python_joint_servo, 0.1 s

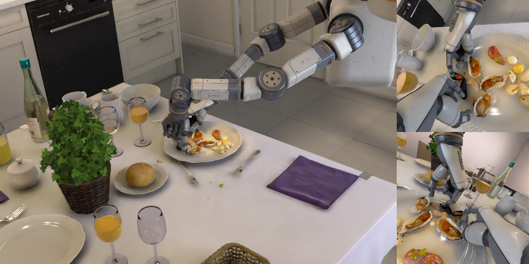R joints 67 -12 -97 44 -148 26 -109, 546 219 3, 14 35 -93, 88 39 27, 0, tips 32 78 95, 28 110 121, 5 40 64, -10 38 59, -22 38 55. L joints 62 34 -37 40 65 -81 -70, 554 335 31, -5 30 -95, -47 83 29, 18, tips 15 -24 124, 15 -70 125, 7 -43 74, -10 -41 66, -22 -39 59. Torso joints 494. Camera 177 1730 892, 19 -85 -49, -98 -18 -7
right.servo_j([1.162, -0.218, -1.694, 0.772, -2.584, 0.460, -1.911])
right.gripper.move(0.000)
right.move_thumb(0.032, 0.078, 0.095)
right.move_index(0.028, 0.110, 0.121)
right.move_middle(0.005, 0.040, 0.064)
right.move_ring(-0.010, 0.038, 0.059)
right.move_little(-0.022, 0.038, 0.055)
left.servo_j([1.089, 0.598, -0.654, 0.697, 1.135, -1.412, -1.227])
left.gripper.move(0.018)
left.move_thumb(0.015, -0.024, 0.124)
left.move_index(0.015, -0.070, 0.125)
left.move_middle(0.007, -0.043, 0.074)
left.move_ring(-0.010, -0.041, 0.066)
left.move_little(-0.022, -0.039, 0.059)
torso.move(0.494)

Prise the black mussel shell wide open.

right.servo_j([1.166, -0.218, -1.695, 0.774, -2.574, 0.465, -1.915])
right.move_thumb(0.033, 0.078, 0.094)
right.move_index(0.027, 0.108, 0.122)
right.move_ring(-0.010, 0.037, 0.059)
left.servo_j([1.094, 0.599, -0.653, 0.701, 1.135, -1.421, -1.224])
left.move_thumb(0.015, -0.024, 0.125)
left.move_index(0.015, -0.070, 0.126)
left.move_little(-0.021, -0.039, 0.059)
